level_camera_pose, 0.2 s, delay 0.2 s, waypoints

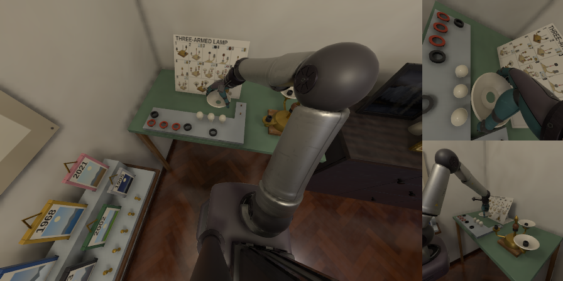R 35 532 545, 3 100 -4, -75 5 66, 96, tips 15 -18 120, 21 113 119, 5 110 123, -13 109 121, -28 106 101. Base. Camera 1427, 0 87 50, 100 0 0
R509633386503600496425505566096t500500500i500500500m500500500r500500500l500500500 B500500500

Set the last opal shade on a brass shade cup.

R524627379503600495440506580096t497507501i500497502m501493502r500495502
